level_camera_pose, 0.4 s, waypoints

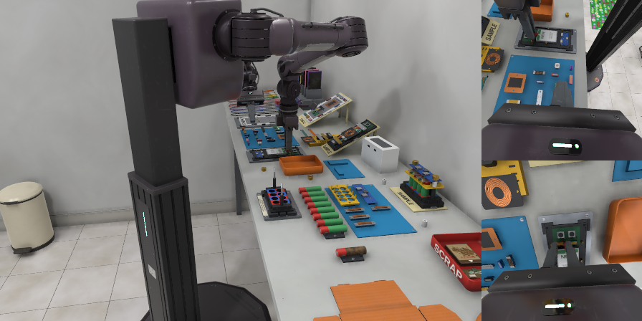R 157 506 1332, 0 100 0, 10 0 -99, 16. L 32 458 1506, 7 73 -68, -99 0 -10, 0. Base. Camera 1391, -1 39 92, 100 3 0
R539626583500600500510500401016 L508614627507573432401500490000 B500500500

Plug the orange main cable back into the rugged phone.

R539623583499600500511500401018 L508614626
